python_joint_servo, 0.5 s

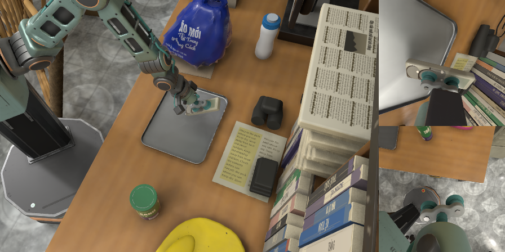R joints 144 11 70 93 57 -47 117, 479 2 348, 11 28 -95, 93 -38 -1, 40. L joints 154 34 -45 118 3 16 85, 368 659 84, 33 49 -80, 53 61 59, 0. Torso joints 549. Camera 876 384 989, -45 20 -87, 44 90 -2
right.servo_j([2.513, 0.198, 1.228, 1.621, 0.991, -0.821, 2.045])
right.gripper.move(0.040)
left.servo_j([2.687, 0.601, -0.789, 2.059, 0.053, 0.281, 1.485])
left.gripper.move(0.000)
torso.move(0.549)

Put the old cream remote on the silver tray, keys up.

right.servo_j([2.511, 0.175, 1.231, 1.607, 0.991, -0.821, 2.052])
left.servo_j([2.669, 0.632, -0.909, 1.968, -0.120, -0.019, 1.269])
